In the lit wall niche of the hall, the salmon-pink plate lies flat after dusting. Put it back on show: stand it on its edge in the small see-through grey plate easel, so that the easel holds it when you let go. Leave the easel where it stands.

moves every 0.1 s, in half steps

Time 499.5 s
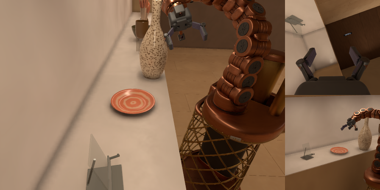C532 R534534389516546413595470502096e574500477

R500500500500500500460
R497502499501498502460
R497504499505496504460
R495510496512492507460
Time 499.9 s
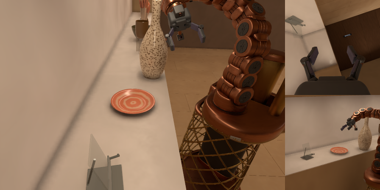C532 R534534389517548414596472503081e573500476

R494516494519488511460
R491520494524484515460
R491522497528480517460
R487524495528480517462
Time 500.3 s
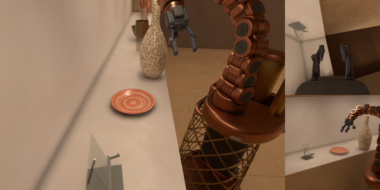C532 R532538388521565427598482511044e569492466

R488526493527480515500
R489524495527480515500
R487522495528480517500
R488524493527478515500
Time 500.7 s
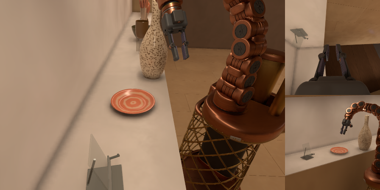C532 R529544387522581446597490523020e566486453

R489526495526476514500
R488526496526476514500
R488524493526476514500
R489524495528476513500
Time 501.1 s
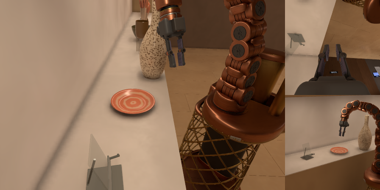C532 R527549386521592467592493539020e563483438

R491526497527474511500
R489528498526472509500
R488526496524472508500
R488524496526474509500
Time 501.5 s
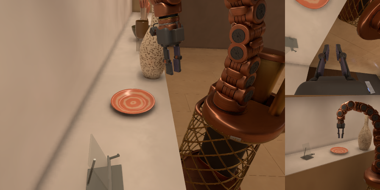C532 R524555385519598490583490555020e561483424

R489524495524472508500
R488526496523472506500
R488528496525472505500
R491526497525470505500
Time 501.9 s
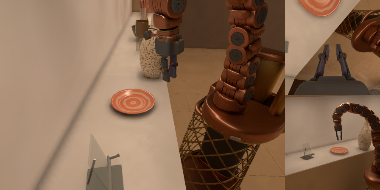C532 R522561384514598512570482569020e560485410

R491526497524470503500
R489526498524472503500
R489528495526472502500
R491528497524470500500
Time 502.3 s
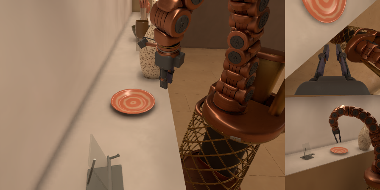C532 R519566383508594532554469578020e560489396

R489528498524470500500
R489526498524470500500
R489528495524470500500
R489528495523470499500
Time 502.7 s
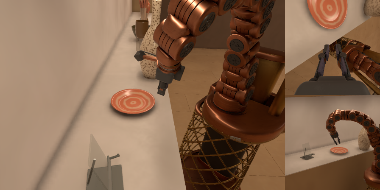C532 R517573383499587550535454581020e562495384

R487528495523470499500
R487528495522472497500
R489528495524472496500
R489528495524470496500
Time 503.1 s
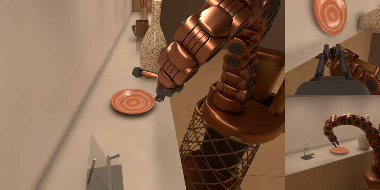C532 R514579382489577563516439577020e564502373

R489530495524470496500
R491530497525472495500
R491530497525472495500
R489528495524472496500
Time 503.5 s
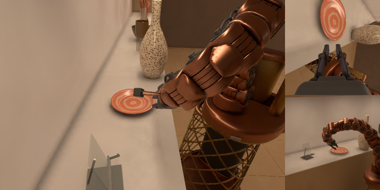C532 R512585381477564573498425566020e567511363

R488528493524470496500
R488530493524470493500
R489530495524472493500
R487538502521474495500
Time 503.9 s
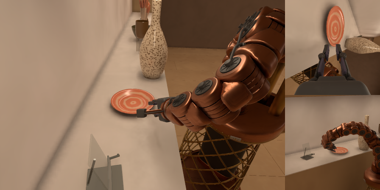C532 R510592380464552577482415549020e571521355

R485548510518478498500
R486544514511486498500
R490534514
R496518512
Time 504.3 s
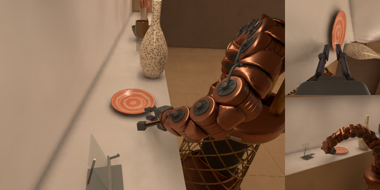C532 R507601383458547578478412541020e572529352

R497510507500500500500
hold
hold
hold
hold
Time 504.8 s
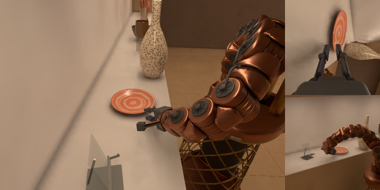C532 R507601383458547578478412541020e572530352

R494504509
R486510522e481502511
R479514536e477504516
R476516543e476504521
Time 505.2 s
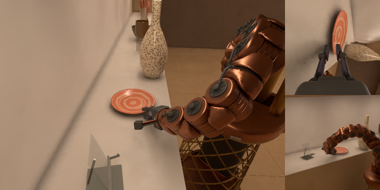C532 R504603387458547578478412541020e569531354

R479510541e479502519
R485506532
R488502522
R490500517
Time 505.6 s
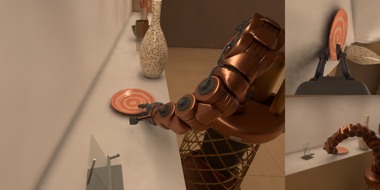C532 R500605394458547578478412541020e565531357

R495498511
hold
hold
R499500498
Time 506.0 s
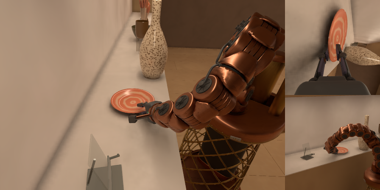C532 R500605396458547578477412541020e565531358

hold
hold
R500500500500500500480
hold
R500498500
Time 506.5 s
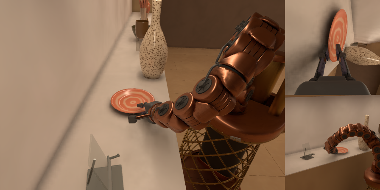C532 R500605396458547578477412541017e564531357

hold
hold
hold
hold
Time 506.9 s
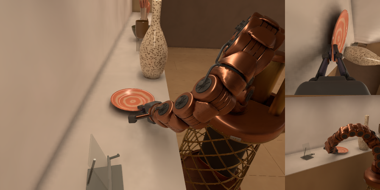C532 R500605396458547577477412542004e564531358

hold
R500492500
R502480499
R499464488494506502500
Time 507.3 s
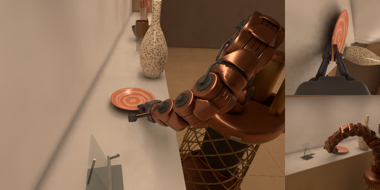C532 R500603396458548577477412542004e565529358

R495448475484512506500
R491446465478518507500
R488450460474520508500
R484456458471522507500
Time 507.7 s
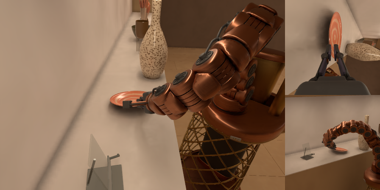C532 R498592388465558573487419557007e562519363

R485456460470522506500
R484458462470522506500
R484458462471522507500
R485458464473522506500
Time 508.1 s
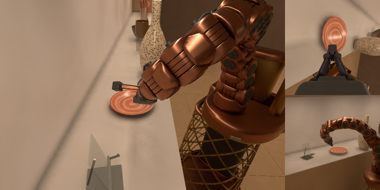C532 R495582380473572564501434575000e556510368

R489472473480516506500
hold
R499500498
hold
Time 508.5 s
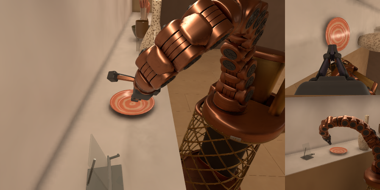C532 R494578377476577559508441580000e554508369

R500502500500500500520
R504506502504498499500
R508512504509492499500
R516520506515486497500
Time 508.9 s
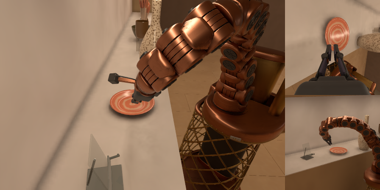C532 R494580377475575561506438578011e555509368

R524528510519482497500
R528536513523478494500
R529538512527474494500
R529540512527474494500
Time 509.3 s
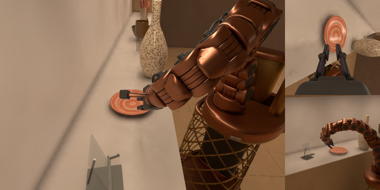C532 R500587380466565568492426566020e563514363

R529538512527476494500
R529538512527476494500
R528540513525476495500
R516548520521480495500
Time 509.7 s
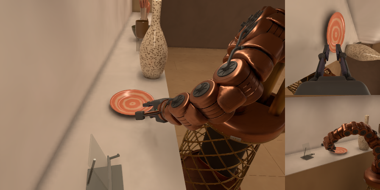C532 R506596382455552573478415547020e574524356

R501554531515486497500
R487542538508492497500
R476522540
R476508533
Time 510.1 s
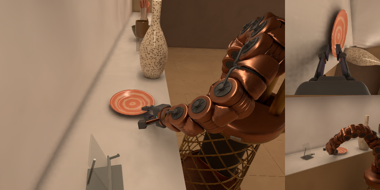C532 R504604390451547574474412539020e574531355

R483504526
R489500519
R491500516
R494500509
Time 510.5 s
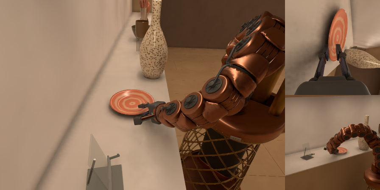C532 R501605394451547573474412539020e571531357

hold
hold
R500500500
R500500500500500500480
hold
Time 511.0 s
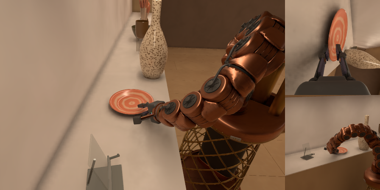C532 R501605395451547573474412539018e571531357

hold
hold
hold
hold
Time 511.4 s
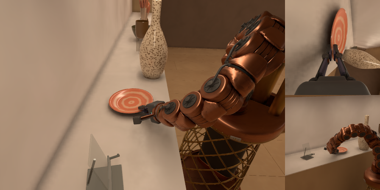C532 R501605395451548573474412540004e571531357

R500498500
R500490500
R500482500
R500474500
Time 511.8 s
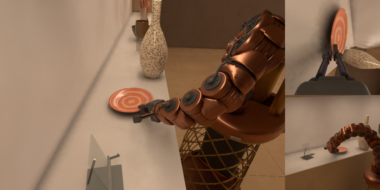C532 R501603395451548573473412540003e571529358

R500470500504500502500
R500474500
R500482500
R501490502
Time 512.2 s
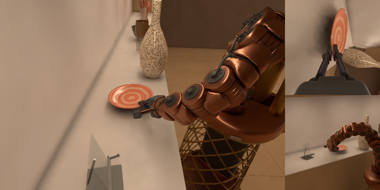C532 R500598395451547573473412539003e572526359

hold
hold
hold
R496474483491510504500
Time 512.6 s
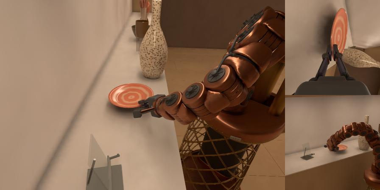C532 R501598394452548573474412540003e572526359

R492450467478518507500
R485444457471520507500
R484450458471522507500
R481454457471522507500
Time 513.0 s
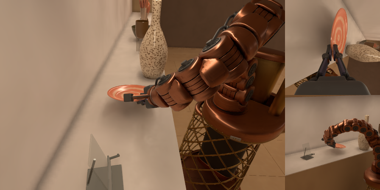C532 R498586386462562569486422562003e566515364

R482456459472522509500
R482454459472522509500
R483454461471522507500
R484456465473522506500
